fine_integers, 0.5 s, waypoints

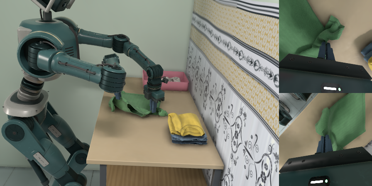R 353 -4 90, 18 30 -94, 46 81 35, 2. L 526 -25 34, 5 15 -99, 50 -86 -10, 4. Base. Camera 340 -1358 646, 8 93 -37, 100 -6 6
35285,-406,8958,7682,28933,5233,239,52584,-2547,3381,-29060,-7817,-1308,394,0,0,0

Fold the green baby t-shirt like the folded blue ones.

37104,-1855,6167,7427,29220,4336,0,55017,-3815,3386,-29809,-7607,-1248,638,0,-5,0
